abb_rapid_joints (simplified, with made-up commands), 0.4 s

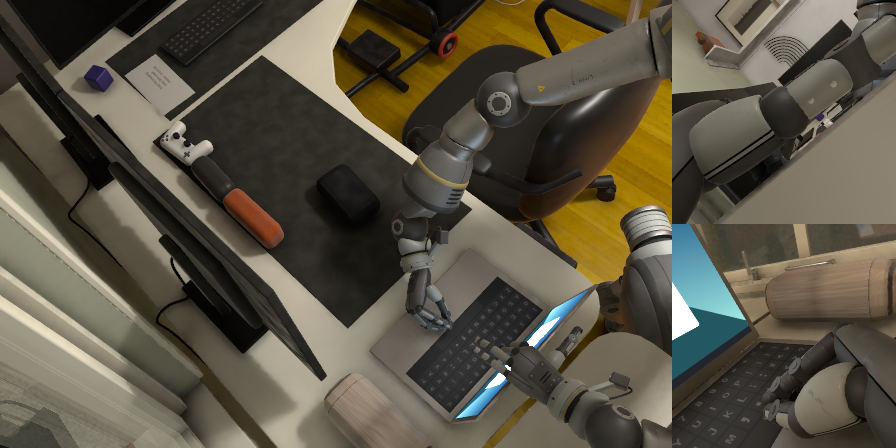R joints 100 12 -133 46 -152 -55 -71, 655 37 32, -57 62 -55, 67 73 13, 0, tips 12 35 104, 18 42 106, 3 41 105, -9 37 98, -16 40 89. L joints 20 50 -5 125 92 -31 -44, 574 167 192, 41 -50 -77, -49 59 -64, 0, tips 104 -16 34, 18 -25 78, 6 -27 78, -11 -93 101, -30 -101 75. Torso joints 139. Camera 686 521 1252, 11 -52 -85, -98 8 -18
T_ROB_R: MoveAbsJ [100.2,11.9,-133.2,46.5,-152.4,-54.5,-71.1], v10, fine, tool0;
T_ROB_R: g_MoveTo 0.0;
T_ROB_R: Set_thumb [12.3,34.8,104.3];
T_ROB_R: Set_index [18.0,42.5,105.6];
T_ROB_R: Set_middle [3.1,40.8,105.2];
T_ROB_R: Set_ring [-9.0,36.5,98.2];
T_ROB_R: Set_little [-16.1,39.7,89.4];
T_ROB_L: MoveAbsJ [19.9,50.1,-4.9,124.6,92.1,-31.1,-44.3], v10, fine, tool0;
T_ROB_L: g_MoveTo 0.0;
T_ROB_L: Set_thumb [103.6,-15.8,34.4];
T_ROB_L: Set_index [17.5,-25.4,78.4];
T_ROB_L: Set_middle [6.3,-26.9,78.2];
T_ROB_L: Set_ring [-10.6,-93.5,101.0];
T_ROB_L: Set_little [-29.8,-100.7,75.2];
Set_torso [139.2];

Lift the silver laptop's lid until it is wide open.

T_ROB_R: MoveAbsJ [98.7,11.5,-133.7,43.7,-152.9,-55.4,-71.0], v50, fine, tool0;
T_ROB_R: Set_thumb [13.1,38.8,103.1];
T_ROB_R: Set_index [17.6,39.9,105.1];
T_ROB_R: Set_middle [3.3,41.0,104.8];
T_ROB_R: Set_ring [-10.5,41.8,101.9];
T_ROB_R: Set_little [-23.4,43.6,91.8];
T_ROB_L: MoveAbsJ [14.9,53.8,2.9,128.4,96.1,-31.9,-43.0], v100, fine, tool0;
T_ROB_L: Set_thumb [103.9,-15.8,34.4];
T_ROB_L: Set_index [14.7,-24.4,77.8];
T_ROB_L: Set_middle [3.8,-28.3,79.5];
T_ROB_L: Set_ring [-10.6,-94.1,101.1];
T_ROB_L: Set_little [-29.8,-100.8,75.2];
Set_torso [137.4];
